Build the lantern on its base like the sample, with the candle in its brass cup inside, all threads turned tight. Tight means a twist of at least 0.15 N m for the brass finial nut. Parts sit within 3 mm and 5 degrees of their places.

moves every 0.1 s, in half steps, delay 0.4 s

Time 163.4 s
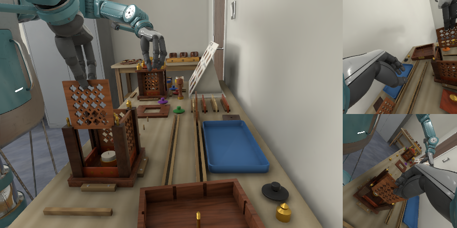C520 R454523365506600506501494600001t515538624i524555625m506554626e424497276 L483525429500593464431526567017t515469624i524437625m507438626e415471510

R499564499e487520498
R499550499
R500530500
R500514500
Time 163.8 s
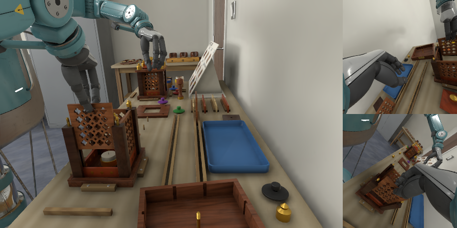C520 R454536365505600506501494600001t515538624i524555625m506554626e421503276 L483525429500593464431526567017t515469624i524437625m507438626e415471510

hold
hold
R500500500t501510497i499495498m499494497 L511508509503492500500
Rt500503499i500498499m500498499 L525518517507484499500
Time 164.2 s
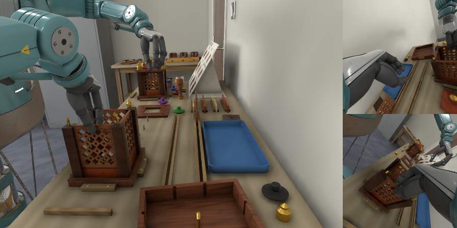C520 R453547365505600506501494600001t516538624i524555625m506554626e419507276 L483525429500593464431526567017t515469624i524437625m507438626e415471510

R500498500t500499500i500501500m500501500 L545530532513474499500
Rt500499500i500501500 L562538543517464500500
Rt500499500i500502500m500502500 L572544550520456503500
R501494499t500498500i500503500m500503500 L573548552520454503500
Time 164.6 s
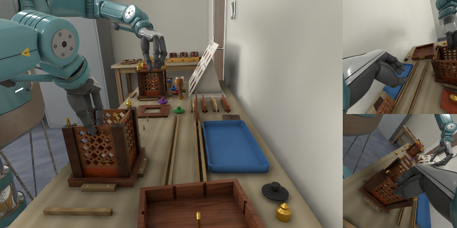C520 R453547365506600506501494600001t515538624i524555625m506554626e419507276 L483525430500593464430526566017t515469624i524437625m507438626e415471510

R500476500t500494500i500506500m500507500 L574548553521454504500
R501458499t500495500 L576548555520454506500
R503448489501508504500t500497500 L574544550518456507500
R507444473504518507500 L566542545517460506500e547508457
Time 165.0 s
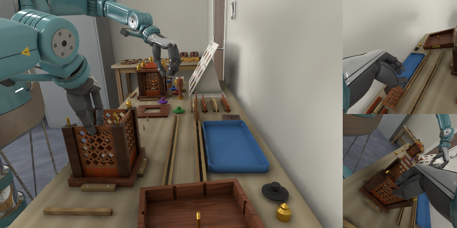C520 R453547365506600506501494600005t515536625i524557625m506556626e419507276 L495533438507597475416518550017t515469624i524437625m507438626e419468507

R515450441511536511500 L549532533514470506500
R521460413517554514500 L534522523510480504500
R524468396521564516500 L517512512506490503500
R525470394524566516500 L508504506503496500500
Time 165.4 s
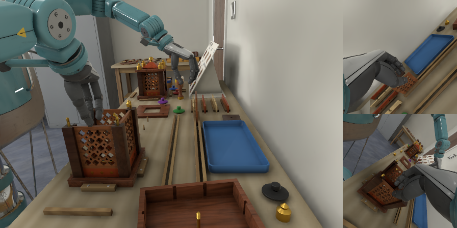C520 R454540364505600506503494600016t515531625i524562625m506562626e420504275 L511543450507599491403509523017t515469624i524437625m507438626e429470500

R524472396524564513500
R521474401523560509500
R516480422520548506500
R512488446514534503500
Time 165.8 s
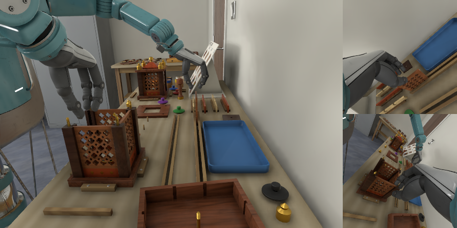C520 R457531348499599516537485592016t515531625i524563625m506563626e407498262 L518548455505600499400505508017t515469624i524437625m507438626e435471493

R507494470507520501500
R503496486503510500500
hold
hold
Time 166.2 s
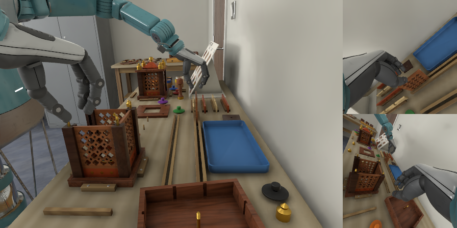C520 R462525329502595532572476565016t515531625i524563625m506563626e389490252 L519548455505600499400505508017t515469624i524437625m507438626e435471493

hold
L501518501500498500500
L501536501
L500546500
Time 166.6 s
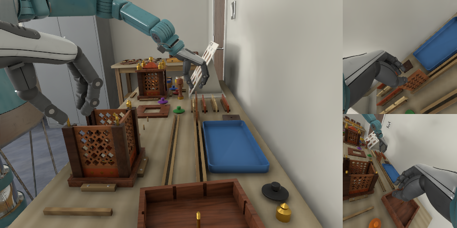C520 R463524325505593535579474556016t515531625i524563625m506563626e385487250 L519548455505600499400505508017t515469624i524437625m507438626e435471493

L500542500
L500528500
L500512500
L500504500500498500500
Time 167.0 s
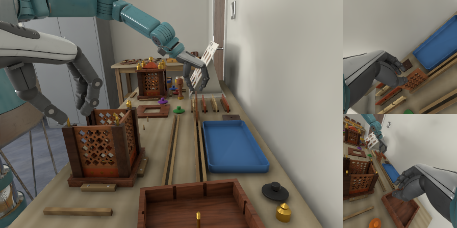C520 R463524325505593535578474556016t515531625i524563625m506563626e385487250 L519551456505600499400505507017t515469624i524437625m507438626e436473492

hold
hold
hold
Lt500494500i500505500m500506500
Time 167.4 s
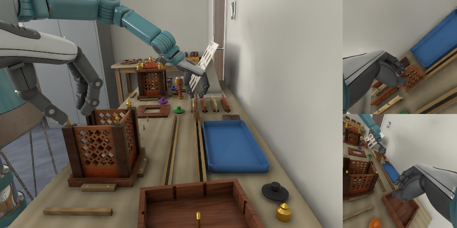C520 R463524325505593535578474557016t515531625i524563625m506563626e385487250 L519557456505600499400505507017t515469624i524437625m507438626e437476491

L500502500
Li500505500m500506500
Lt500495500i500505500m500506500
Lt500495500i500505500m500506500
Lt500500499i500506500m500501499
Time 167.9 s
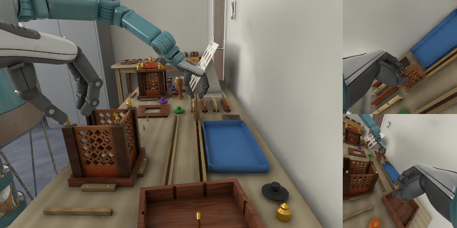C520 R463524325505593535578474557016t515531625i524563625m506563626e385487250 L519558456505600499400505506012t515467625i524439625m507440626e437477491

Lt500496498i499501499m499503498
L500498500t501491497i499502498m499505497
L500478500t502485496i498503498m499507497
L500456500t502485495i499505498
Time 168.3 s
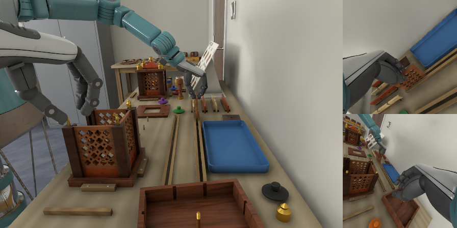C520 R463524325505593535578474557016t515531625i524563625m506563626e385487250 L519558456505600499400505506003t515463625i525445626m507446627e437477491

L500446500i499506498m500508496e496468507
L500448500
L500464500i498506498
L500482500
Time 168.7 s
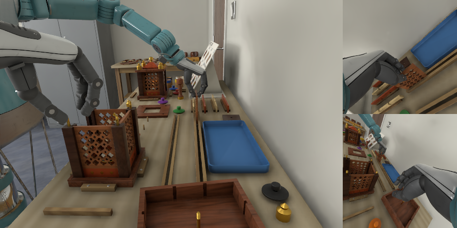C520 R463524325505593535578474557016t515531625i524563625m506563626e385487250 L519555456505600499400505506002t515462624i524445625m506446626e437476491

hold
hold
L500500500
hold
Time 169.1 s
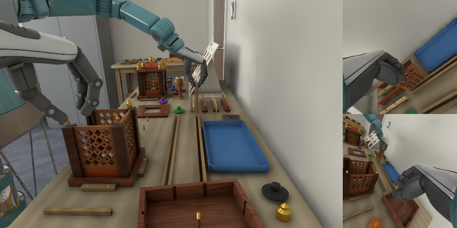C520 R463524325505593535578474557016t515531625i524563625m506563626e385487250 L519546456505600499400505506001t515462624i524445625m508446626e435471493

hold
L490494490500512500500
L479486479500526500500
L462476464500544500500
L450468451500560500500
L443464444500568500500t500487496
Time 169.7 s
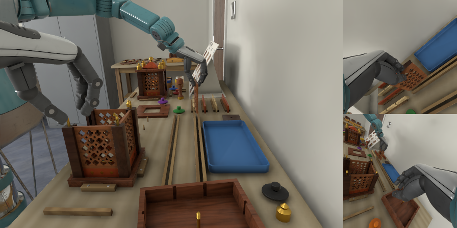C520 R463524325505593535578474557016t515531625i524563625m506563626e385487250 L519546456505600499400505507001t516462624i523445625m508446626e435470493

L441464443500570500500
L440464441500572500500
L440462441499572501500e494502506
L440462441499572501500e499504501
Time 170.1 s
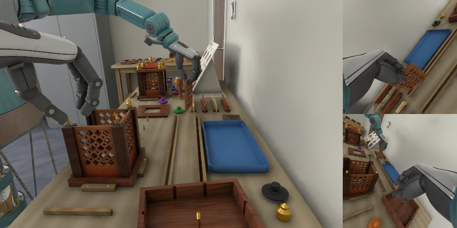C520 R463524325505593535578474557016t515531625i524563625m506563626e385487250 L510540447505600498409505540001t516462624i523445625m508446626e431468497

L440462441497572500500e504504496
L440464441499572501500e516510487
Re503498500 L440462441499572501500e521504479
L438464440499572501500e527502473
